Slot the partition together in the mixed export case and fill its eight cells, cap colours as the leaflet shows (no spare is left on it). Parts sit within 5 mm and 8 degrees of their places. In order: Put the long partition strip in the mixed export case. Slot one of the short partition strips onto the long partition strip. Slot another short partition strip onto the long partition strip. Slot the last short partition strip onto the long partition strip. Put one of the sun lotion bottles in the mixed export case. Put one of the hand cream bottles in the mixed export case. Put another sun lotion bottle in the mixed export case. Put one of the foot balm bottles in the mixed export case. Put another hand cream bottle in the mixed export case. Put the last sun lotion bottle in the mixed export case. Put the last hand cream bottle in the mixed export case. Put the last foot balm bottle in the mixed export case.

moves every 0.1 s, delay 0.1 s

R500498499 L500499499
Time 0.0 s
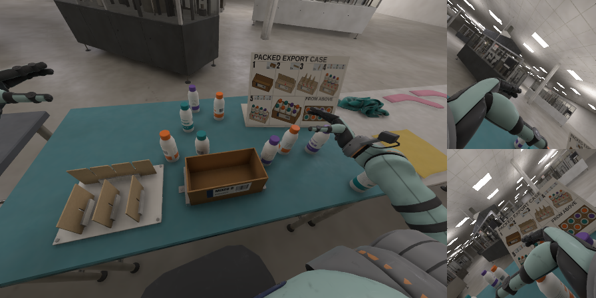C550 R571568340408500539539501592080t513490603i518589604m503590605e623588234 L416539322584498554553516417081t513510603i518411604m503411605e383594225 E479542

R500496499 L500496498
R500492498e503489500 L500491498e495486495
R500486498501500500500e505480499 L501485498501500500500e493475491
R501480497e505476500 L501479497e495469490
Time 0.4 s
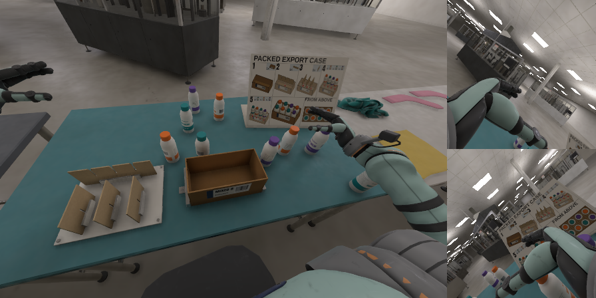C549 R570567341408500539539501592080t513490603i518589604m503590605e624586235 L416538323584498554553517417081t513510603i518411604m503411605e381591224 E479542

R501476497e505475501 L500476497e496467492
R501472499e506474503 L500472498e495464494
R500475500e504477503 L500475499e497468495
R499477500e503479502 L500478500e499471495
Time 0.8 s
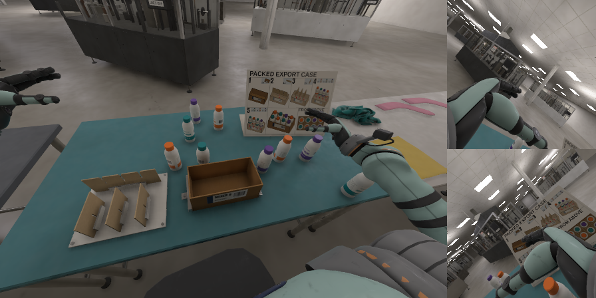C547 R569567346408500539539501592080t513490603i518589604m503590605e625586241 L414538328584498554553517417081t513510603i518411604m503411605e377586227 E479542

R500478499e502480501 L500479499e500473496
R501480498e501481500 L499479498e500475496
R500480498e501482500 L500480498e500475496
R500478499e501481501 L500479499e500474497
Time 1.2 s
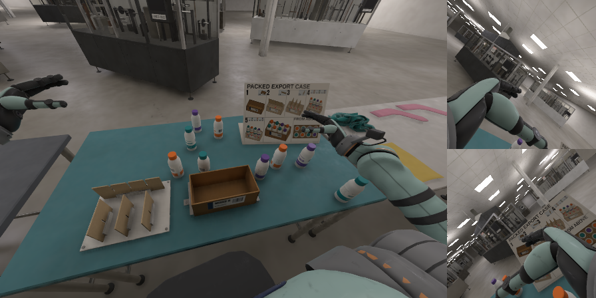C546 R567568350408500539539501592080t513490603i518589604m503590605e624587245 L412539332584498554553517417081t513510603i518411604m503411605e376585228 E479542

R500478500e501480501 L500478500e500473497
R500479499e501479501 L500478500e500473497
R500479499e501479500 L500480499e500474496
R500479499e501479501 L499480499e500475496
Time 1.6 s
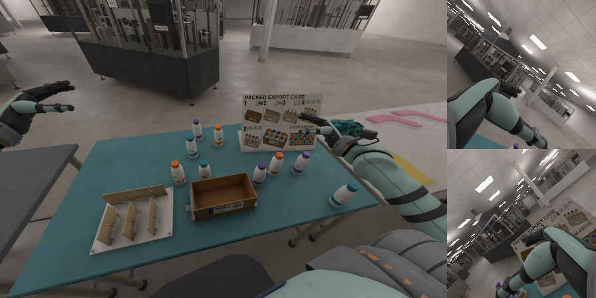C544 R566569353408500539539501592080t513490603i518589604m503590605e623588248 L411540335584498554553517417081t513510603i518411604m503411605e375583230 E479542

R500478499e501479501 L499479499e500474497
R500478499e501479501 L500478499e499473497
R500479499e501479501 L500478499e499473497
R500481499e501479500 L500481499e499475497
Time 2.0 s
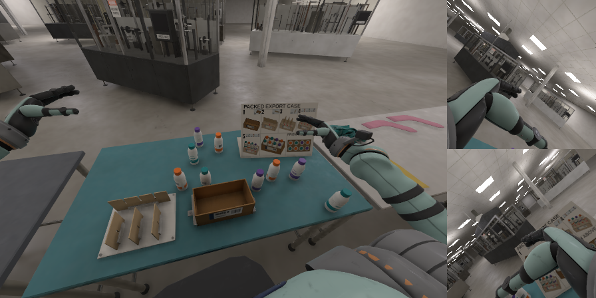C543 R565570355408500539539501592080t513490603i518589604m503590605e623590251 L410541337584498554553517417081t513510603i518411604m503411605e374583231 E479542

R500485499e501480499 L499486499499500500500e500478496
R500491499499500500500e500485499 L499491499e500483496
Re500493500 L500496499e499491498
Le499498500
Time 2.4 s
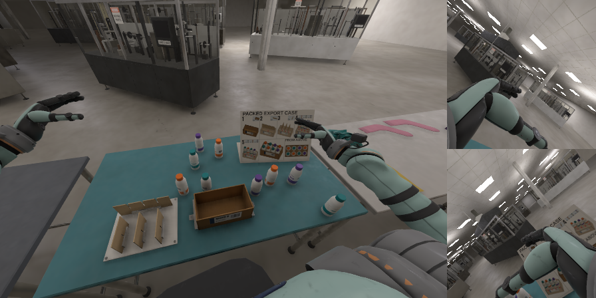C543 R564573357408500539539501592080t513490603i518589604m503590605e623589252 L410544339584498554553516417081t513510603i518411604m503411605e373581231 E479542

R500498500
hold
hold
L500498499 E504502
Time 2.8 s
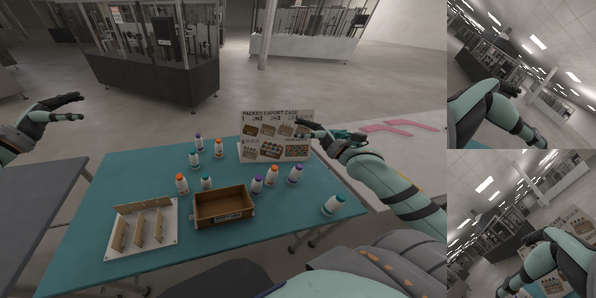C543 R565572357408500539539502592080t513490603i518589604m503590605e623589252 L410544339584498554553516417081t513510603i518411604m503411605e373581231 E479542

E523512
E550527
E572539
E575540
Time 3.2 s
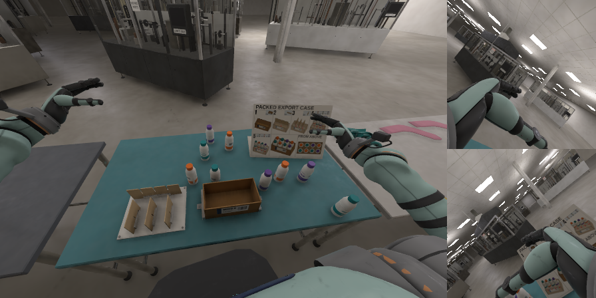C548 R585571345416500554554502584080t513490603i518589604m503590605e625587232 L429542353592498539539516409081t513510603i518411604m503411605e375579253 E489547

E555529
hold
hold
hold
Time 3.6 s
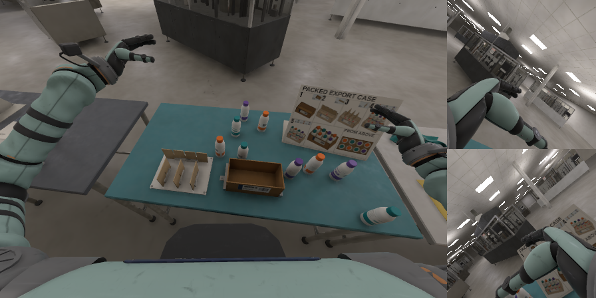C554 R604569329427500569569502573080t513490603i518589604m503590605e623585210 L453540366598498521521516404081t513510603i518411604m503411605e381577278 E500553

hold
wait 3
B501507503
B502522508
B503536512
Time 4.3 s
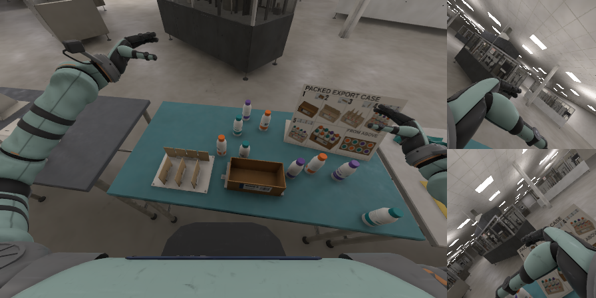C554 R604569328428500569569502572080t513490603i518589604m503590605e618585211 L453540366598499521521516403081t513510603i518411604m503411605e376577278 E500553

B504542515
B504539514
B503529510
hold
